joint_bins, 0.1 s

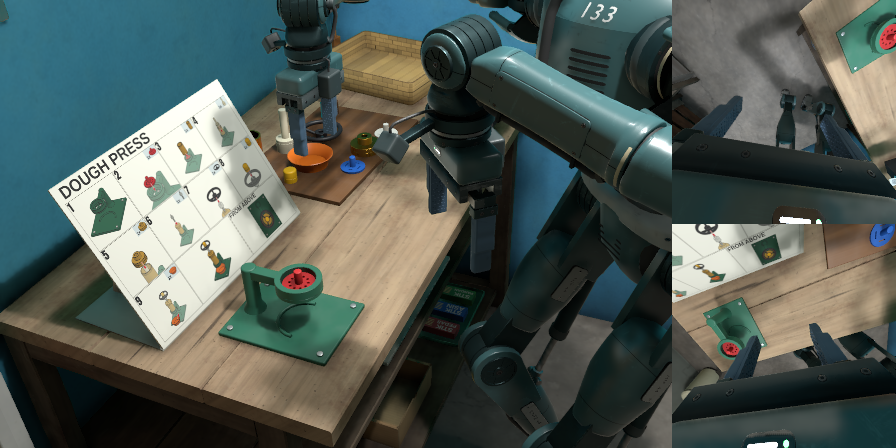R joints 88 41 -80 105 -89 99 -67, 448 -161 221, 1 0 -100, -75 -66 -1, 69. L joints 99 57 -81 120 -77 102 -116, 377 225 275, 0 0 -100, 0 -100 0, 110. Torso joints 388. Base. Camera 660 873 767, -18 -81 -56, -96 27 -8

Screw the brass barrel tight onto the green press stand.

128 142 130 129 130 130 151 160 128 128 128 128 128 128 128 255 128 128 128 128
